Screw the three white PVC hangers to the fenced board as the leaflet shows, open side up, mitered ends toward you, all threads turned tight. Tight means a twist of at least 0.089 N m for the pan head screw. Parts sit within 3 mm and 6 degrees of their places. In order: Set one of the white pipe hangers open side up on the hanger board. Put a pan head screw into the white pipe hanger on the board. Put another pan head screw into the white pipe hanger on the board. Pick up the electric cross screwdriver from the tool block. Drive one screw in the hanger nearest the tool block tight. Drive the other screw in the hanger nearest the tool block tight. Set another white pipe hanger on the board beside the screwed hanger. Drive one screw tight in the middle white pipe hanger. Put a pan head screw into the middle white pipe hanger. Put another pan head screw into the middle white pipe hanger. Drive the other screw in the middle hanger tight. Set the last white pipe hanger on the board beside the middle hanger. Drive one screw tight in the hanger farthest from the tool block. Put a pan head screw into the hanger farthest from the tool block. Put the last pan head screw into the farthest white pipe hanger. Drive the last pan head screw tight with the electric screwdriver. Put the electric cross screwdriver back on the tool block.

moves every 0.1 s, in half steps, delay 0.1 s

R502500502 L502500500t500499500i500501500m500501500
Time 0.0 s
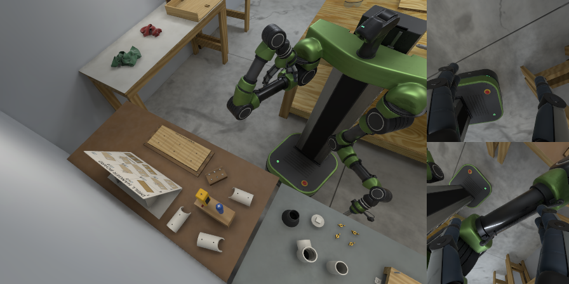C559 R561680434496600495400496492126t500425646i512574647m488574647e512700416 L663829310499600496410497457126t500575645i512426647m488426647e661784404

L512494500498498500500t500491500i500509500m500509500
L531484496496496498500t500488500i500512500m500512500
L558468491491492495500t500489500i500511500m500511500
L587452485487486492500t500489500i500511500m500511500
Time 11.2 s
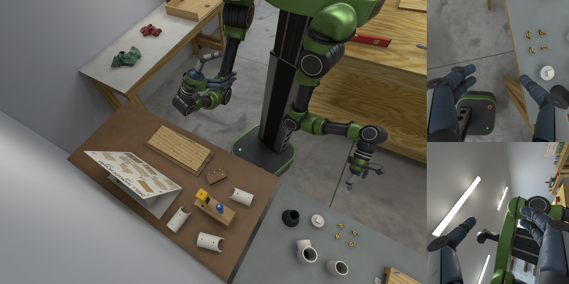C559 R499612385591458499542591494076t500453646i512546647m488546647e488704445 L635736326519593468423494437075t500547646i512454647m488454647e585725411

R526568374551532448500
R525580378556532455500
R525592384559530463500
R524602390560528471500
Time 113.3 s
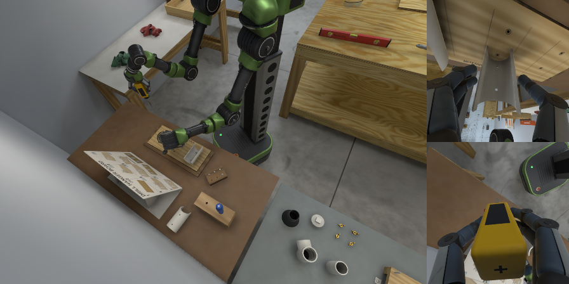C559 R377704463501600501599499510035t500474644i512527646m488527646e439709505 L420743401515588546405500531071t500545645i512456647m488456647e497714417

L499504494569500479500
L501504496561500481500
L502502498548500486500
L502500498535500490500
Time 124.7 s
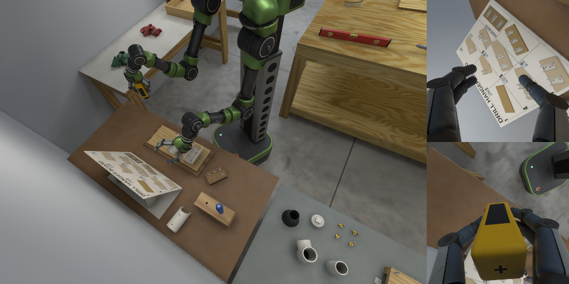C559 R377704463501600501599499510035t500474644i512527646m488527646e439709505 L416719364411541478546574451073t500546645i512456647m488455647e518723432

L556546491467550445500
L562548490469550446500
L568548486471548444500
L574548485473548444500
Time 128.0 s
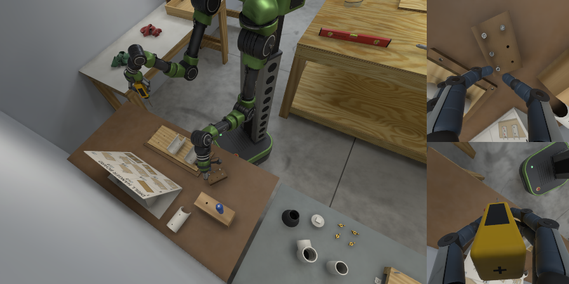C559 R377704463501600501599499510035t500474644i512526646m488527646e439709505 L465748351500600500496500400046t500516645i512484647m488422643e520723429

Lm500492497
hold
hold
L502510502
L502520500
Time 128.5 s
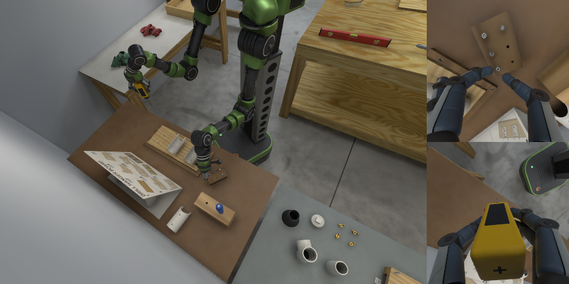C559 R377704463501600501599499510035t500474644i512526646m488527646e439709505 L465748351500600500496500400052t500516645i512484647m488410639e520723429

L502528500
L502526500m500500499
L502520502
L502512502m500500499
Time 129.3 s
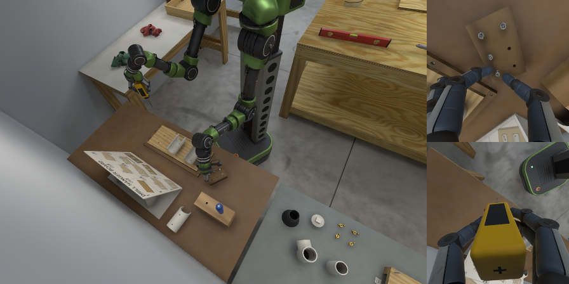C559 R377704463501600501599499510035t500474644i512526646m488527646e439709505 L465754351500600500496500400052t500516645i512484647m488410638e521723430

hold
hold
Lt500497501i500503501m500500499
Lm500499499
Lt500496500i500503500m500499499
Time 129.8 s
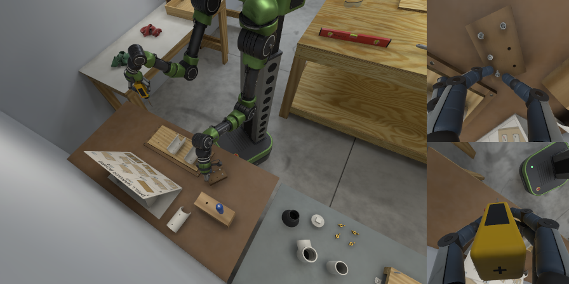C559 R377704463501600501599499510035t500474644i512526646m488527646e439709505 L465754350500600500496500400050t500515646i512485647m488411639e521723430

Lt500495499i500505499m500501500
Lm500501500
hold
hold
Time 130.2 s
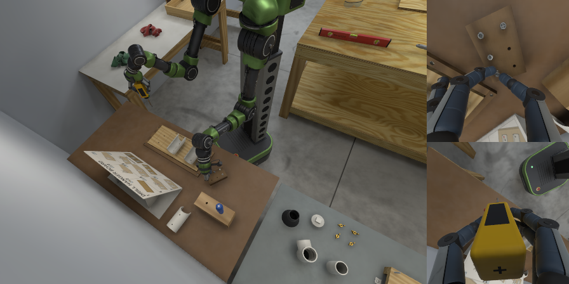C559 R377704463501600501599499510035t500474644i512526646m488527646e439709505 L465754350500600500496500400043t500510646i512489647m488411639e521723430

Lt500498500i500503500m500500501
Lt500497500i500504499
Lt500496500i500505499
Li500505498
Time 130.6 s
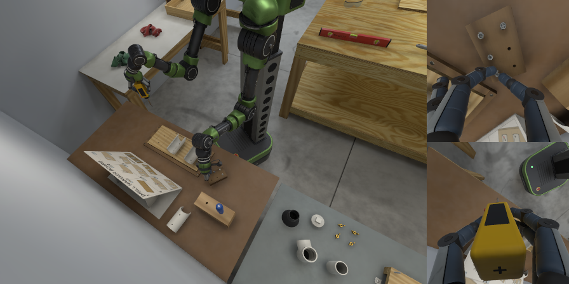C559 R377704463501600501599499510035t500474644i512526646m488527646e439709505 L465754350500600500496500400043t500509646i512489647m488410639e521723430

Lt500497499i500506498m500499499
Lt500498498i500505498
hold
Lt500504500i500497500m500501500
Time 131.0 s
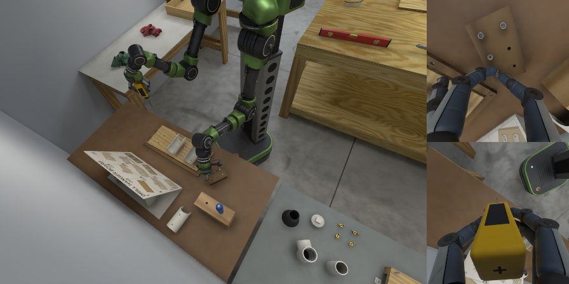C559 R377704463501600501599499510035t500474644i512526646m488527646e439709505 L465754350500600500496500400042t500509646i512490647m488410639e521723430

Lt500504499m500501500
hold
Lt500505500i500497499
Lt500504501i500497500
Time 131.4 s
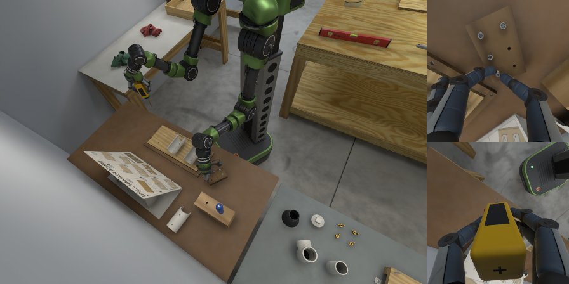C559 R377704463501600501599499510035t500474644i512526646m488527646e439709505 L465754350500600500496500400046t500513645i512487647m488411639e521723430

Li500497500
Lt500501500
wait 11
Lt500496500i500503500
hold
Lt500496500i500503500
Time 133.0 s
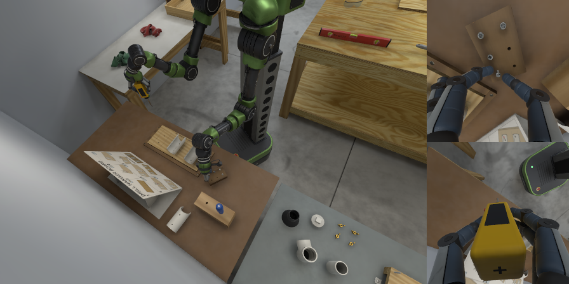C559 R377704463501600501599499510035t500474644i512526646m488527646e439709505 L465754350500600500496500400050t500515645i512485647m488411639e521723430

Li500504500
hold
Lt500499500
hold
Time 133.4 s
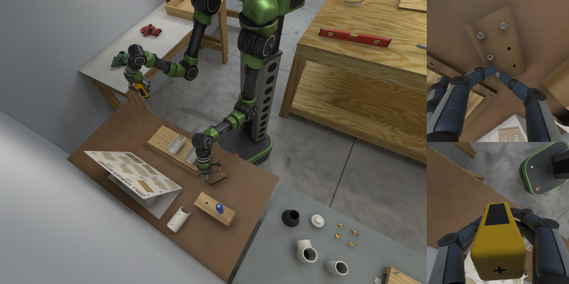C559 R377704463501600501599499510035t500474644i512526646m488527646e439709505 L465754350500600500496500400044t500512645i512489647m488411639e521723430

hold
Li500501499
Li500502499
Lt500499500i500503498
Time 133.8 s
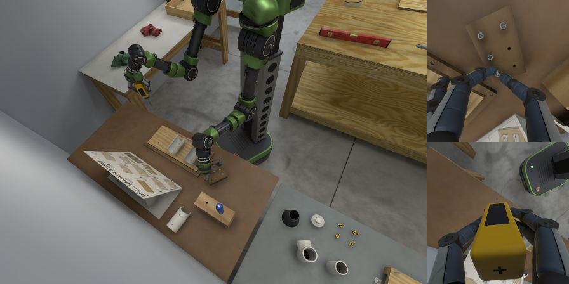C559 R377704463501600501599499510035t500474644i512526646m488527646e439709505 L465754350500600500496500400044t500511645i512489647m488411639e521723430

Li500503499
Lt500498500i500504499
Li500503500
L502496500t500497500
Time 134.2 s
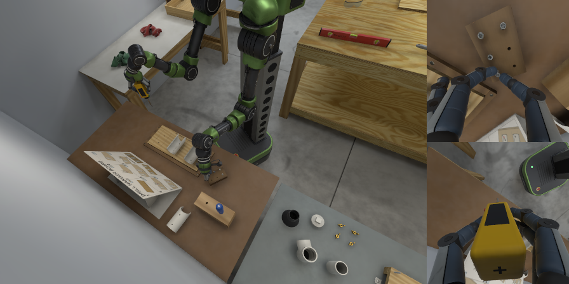C559 R377704463501600501599499510035t500474644i512526646m488527646e439709505 L465754350500600500496500400043t500511646i512491646m488411639e521723430

L502486500i500502500
L500474502t500498499i500501500
L493460511
L481448524500502500500
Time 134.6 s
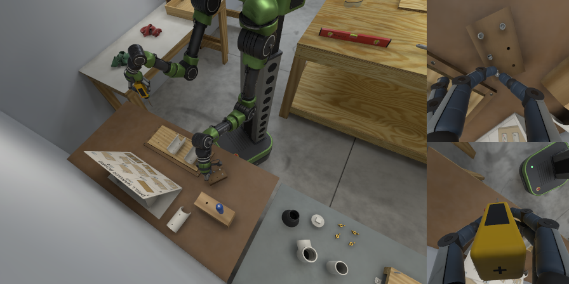C559 R377704463501600501599499510035t500474644i512526646m488527646e439709505 L465753350500600500496500400042t500510646i512490647m488411639e521723430

L460440547
L438436573500504500500
L419436595500506500500
L410440606500506500500
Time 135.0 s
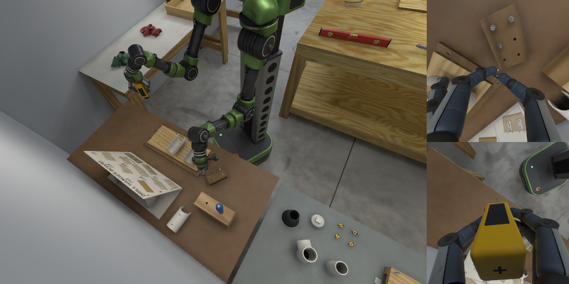C559 R377704463501600501599499510035t500474644i512526646m488527646e439709505 L461745356500600500495500400042t500510646i512490647m488411639e518723429

L403446611502506500500
L401454612502506500500
L401464614502506500500
L401472614502508500500
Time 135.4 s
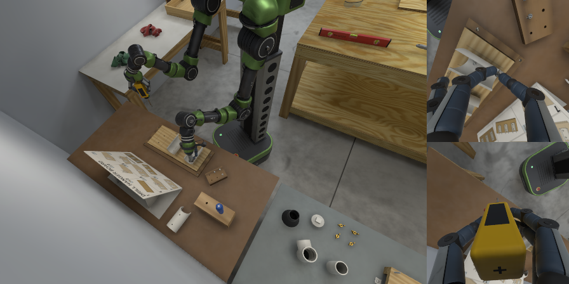C559 R377704463501600501599499510035t500474644i512526646m488527646e439709505 L448737370500600499493499400042t500510646i512490647m488411639e512722430

L401482616502508500500
L401490616502508500500
L405512611500506500500
L415532600500506500500
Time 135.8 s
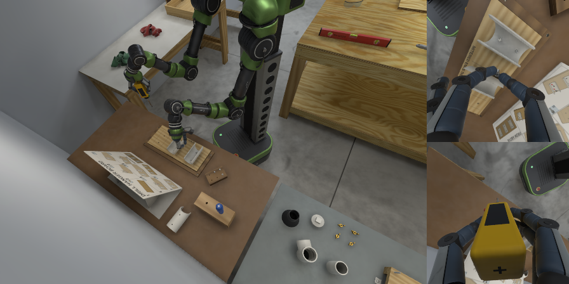C559 R377704463501600501599499510035t500474644i512526646m488527646e439709505 L431733389500600500488500401042t500510646i512490647m488411639e504720433

L441554571
L466564542
L488560517
L499550506
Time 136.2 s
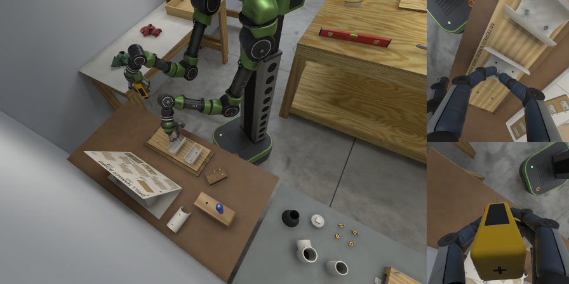C559 R376704463501600501599499510035t500474644i512526646m488527646e439709505 L420739402501600499486499401042t500510646i512490647m488411639e500719436

L502536502
L502526502
L502516500
L502508500
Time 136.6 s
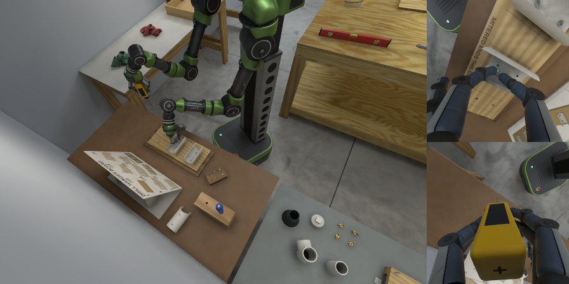C559 R377704463501600501599499510035t500474644i512526646m488527646e439709505 L420746403500600500486500401042t500510646i512490647m488411639e502720437

hold
hold
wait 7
L502504500506500499500
L502510498513500496500
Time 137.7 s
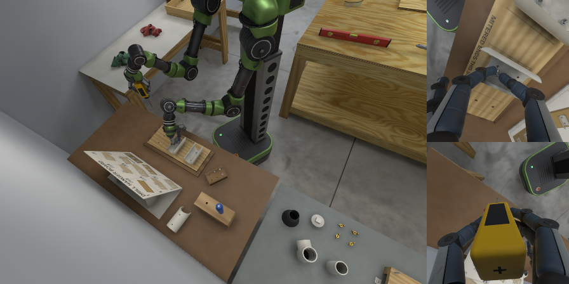C559 R377704463501600501599499510035t500474644i512526646m488527646e439709505 L420748403500600500486500401042t500510646i512490647m488411639e503720437

L502516498515500494500
L502518498513500496500
L502516500508500497500
L502514500
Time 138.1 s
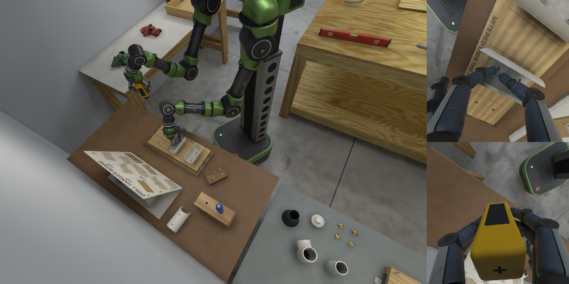C559 R377704463501600501599499510035t500474644i512526646m488527646e439709505 L420750403503600506486506401042t500510646i512490647m488411639e501719436

L502512500
L502508500
hold
L502502500
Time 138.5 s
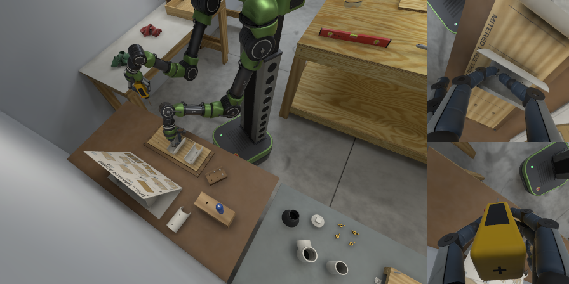C559 R377704463501600501599499510035t500474644i512526646m488527646e439709505 L420752403503600508486508401042t500510646i512490647m488411639e501719435

hold
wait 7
L502500500
L502502500
L502506500
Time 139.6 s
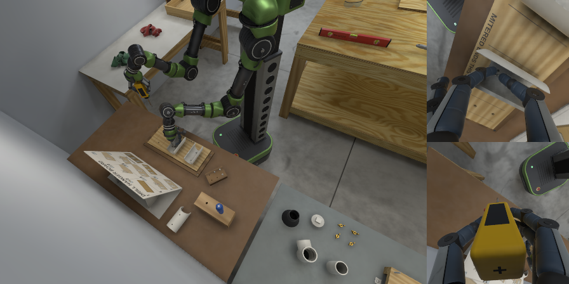C559 R377704463501600501599499510035t500474644i512526646m488527646e439709505 L420752403503600508486508401042t500510646i512490647m488411639e501719435

L502508500
hold
hold
hold
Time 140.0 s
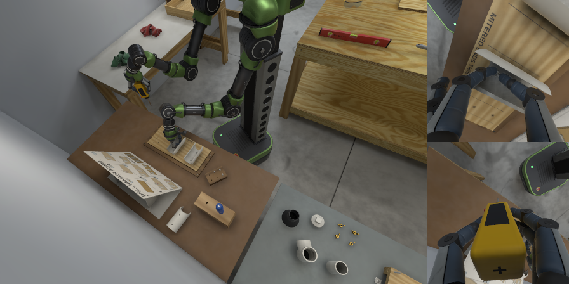C559 R377704463501600501599499510035t500474644i512526646m488527646e439709505 L420753402503600508486508401042t500510645i512490647m488411639e502720435

hold
hold
hold
hold
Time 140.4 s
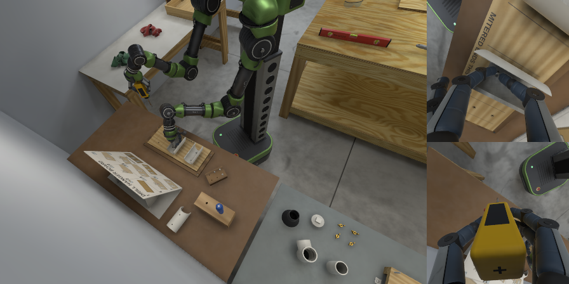C559 R377704463501600501599499510035t500474644i512526646m488527646e439709505 L420754402503600508486508401042t500510645i512490647m488411639e502720435

hold
hold
L502494502
L502490502
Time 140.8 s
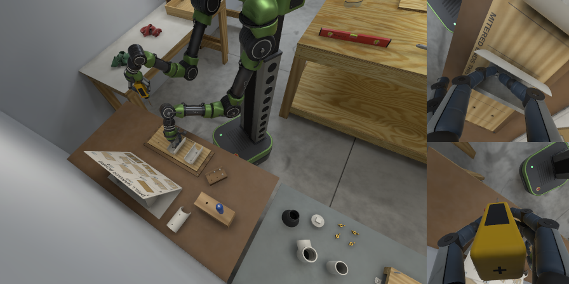C559 R377704463501600501599499510035t500474644i512526646m488527646e439709505 L420754402503600508486508401042t500510645i512490647m488411639e502720435

L502482502498500502500
L502476502496500501500
L502474502492500503500
L501478504489500505500
